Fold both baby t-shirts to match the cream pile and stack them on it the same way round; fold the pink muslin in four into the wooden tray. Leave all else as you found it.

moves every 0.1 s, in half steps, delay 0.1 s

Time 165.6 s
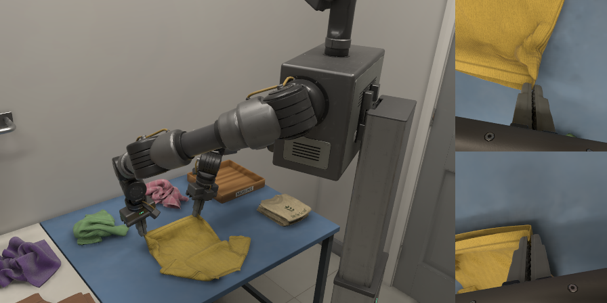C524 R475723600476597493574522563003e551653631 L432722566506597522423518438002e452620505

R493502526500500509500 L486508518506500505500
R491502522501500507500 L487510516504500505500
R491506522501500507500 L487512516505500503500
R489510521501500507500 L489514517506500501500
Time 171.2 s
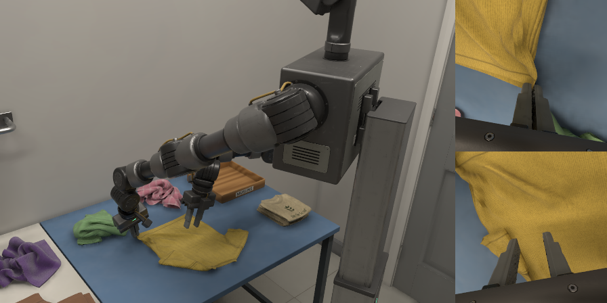C524 R473717570477596487574526562032e542657614 L423731577504593536423526441002e469631530

R500514500e498516499
R500512500e498512499 Le491498504
R500510500e500510500 L500500500
Le487496491
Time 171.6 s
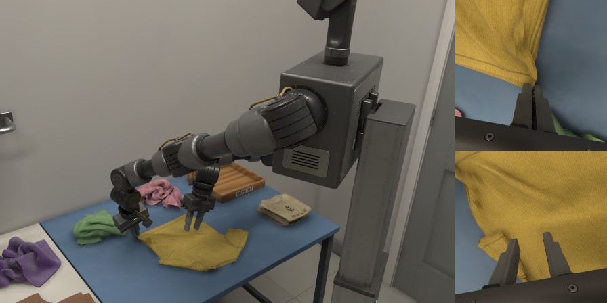C524 R473720570477596487574526562032e542660614 L423731577504593536423526441002e469631532

hold
hold
hold
hold
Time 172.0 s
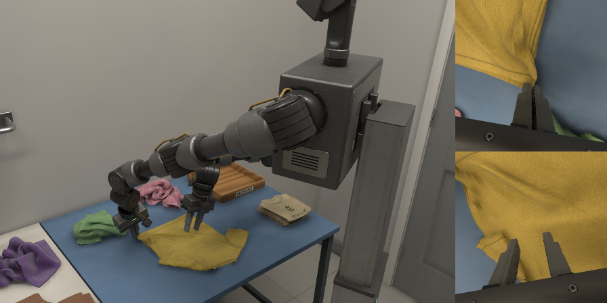C524 R473720570476596487574527562032e542660614 L423731577504593536423526441002e468631532

hold
hold
Le493500492
Le486500484
Le482500477
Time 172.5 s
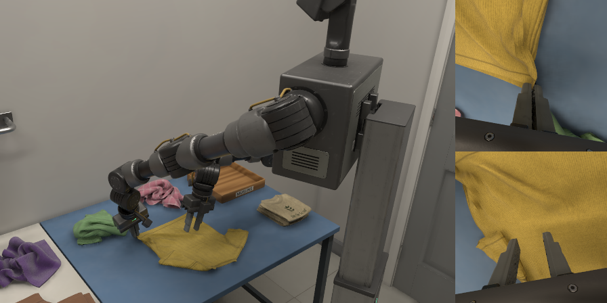C524 R473720570477596487574526562032e542660614 L423731577504593536423526441002e467631530

Le484502474
R503498499 L501500498500500500520e483506467
R510498498503500499500 Le482512457
R516496499503498499500 L499500497502500501500
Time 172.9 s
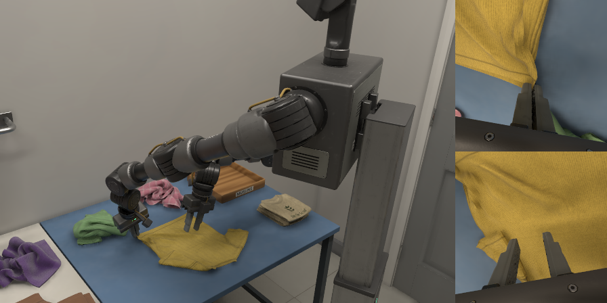C524 R473720570477596487574526562032e543660613 L423732577504593536423526441006e463632524

R521494499503496499500
R525494499503496499500 L498498495
R528494499504496497500e502500501 L498494495
R530494499504496497500e494492512 L495488488
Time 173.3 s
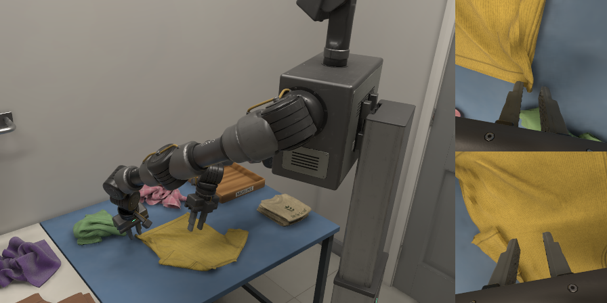C524 R478719570477597488573525564032e544662613 L423731577503593536423526441022e461634518

R528490499504496497500e479476532 L492482485e488510458
R530492498502496496500e469464547 L491480482
R530492498502496496500e464456549 L495478484
R534492500505494496500e467458542 L503478486
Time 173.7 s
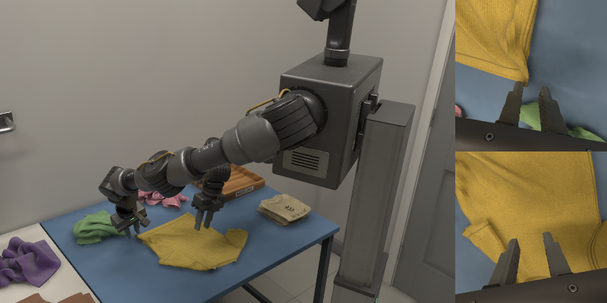C524 R484717569479597490571522567032e539656621 L421728573503593536423526441022e459636509

R536490500505494496500e470460532 L515478485498498499500
R536490500502494496497e474464529 L525478482496496498508
R535492498502494496497e476466526 L534476477493492496500
R533492497504496497500e476468517 L542478472491490495500
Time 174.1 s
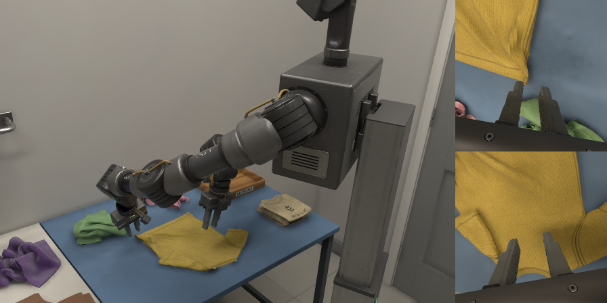C524 R491715570481598492569519570029e534648627 L425723570503594535425525439030e457639498

R532490499504496497500e476468512 L547476470491490495500
R532490499504494497500e478470511 L551478466489488494500
R530492498502494496500e480472508 L556476466488488494500
R528492499502496496500e482474504 L557476469488486494500
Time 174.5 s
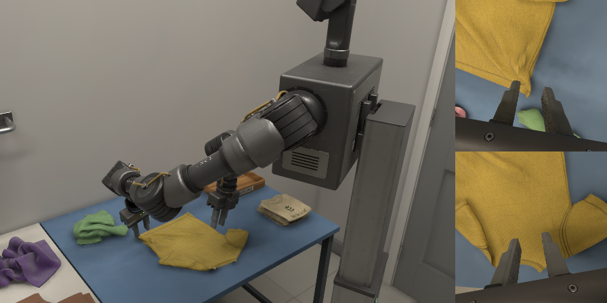C524 R497714569483598494567516573029e530642630 L434719564504596528431523432030e458642489

R527492500502496496500e483478502 L556478466487486495500e493496474
R525494499502496496500e484482501 L552480468488486496500e484482478
R521494498504496497500e487484500 L547482470488488496500e481478484
R517494498e488484498 L541486476491490495500e487482491
